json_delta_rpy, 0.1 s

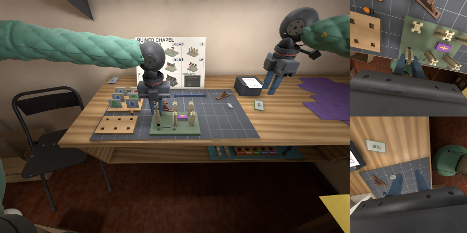R 706 -224 182, 0 0 -100, -97 -23 0, 34. L 571 189 106, 0 0 -100, 23 -97 0, 19. Camera 145 17 463, 74 17 -65, 22 -98 0

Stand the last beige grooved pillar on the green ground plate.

{"right": {"position": {"x": -0.3, "y": 0.1, "z": 0.3}}, "left": {"position": {"x": -0.1, "y": -0.5, "z": -0.3}, "grip": 0.00}}
